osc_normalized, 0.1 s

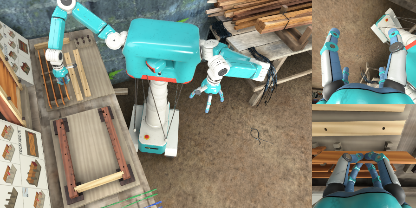R 213 -570 93, 0 1 -100, 95 -30 -1, 8, tips 0 -11 123, 11 0 123, 0 11 123, -11 0 122. L 415 237 344, 0 0 -100, 0 -100 0, 126, tips 0 73 123, 73 0 123, 0 -73 123, -73 0 123. Base. Camera 1142 13 1253, -59 -1 -81, -10 99 6

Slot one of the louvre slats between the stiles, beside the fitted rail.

[0.108, 0.067, 0.058, 0.040, 0.011, -0.102, 1.00, 0.000, 0.000, 0.000, 0.000, 0.000, 0.000, 0.000, 0.000, 0.000, 0.000, 0.000, 0.000, 0.000, 0.000, 0.000, 0.000, 0.000, 0.000, -1.00, 0.000, 0.000, 0.000, 0.000, 0.000, 0.000, 0.000, 0.000, 0.000, 0.000, 0.000, 0.000, 0.000, 0.000, 0.000]
